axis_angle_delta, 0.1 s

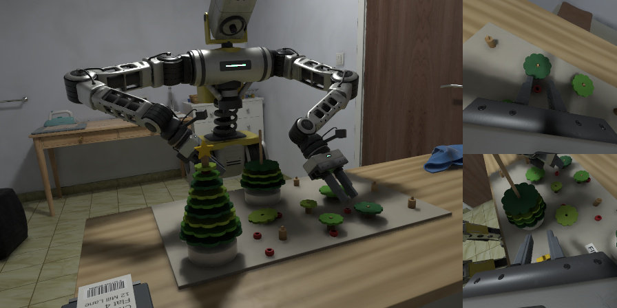R 404 -186 126, 18 68 -71, 97 -25 0, 29. L 589 86 56, 68 18 -71, 26 -97 0, 29. Base. Camera 1219 -460 377, -91 34 -24, 37 93 -6

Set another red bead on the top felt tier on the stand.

right position: 0.0 0.0 0.0
left position: 0.1 -0.1 -1.9; rotation: -0.76 0.37 -0.53 0.1
